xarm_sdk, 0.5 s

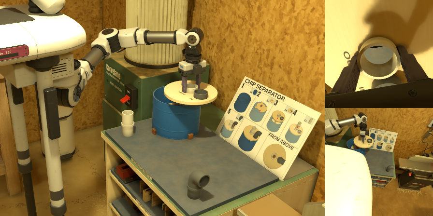R 763 -120 260, 1 -1 -100, 99 -11 1, 59. Base. Camera -351 -1278 963, 57 69 -45, 78 -62 4
arm.set_servo_cartesian([763.3, -120.0, 259.8, 179.6, 0.3, 83.9])
arm.set_gripper_position(453)
base.move(0.0, 0.0, 0.0)

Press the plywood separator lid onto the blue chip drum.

arm.set_servo_cartesian([774.3, -26.4, 246.1, 179.7, 0.1, 83.9])
arm.set_gripper_position(376)
base.move(-0.1, 0.0, 0.0)
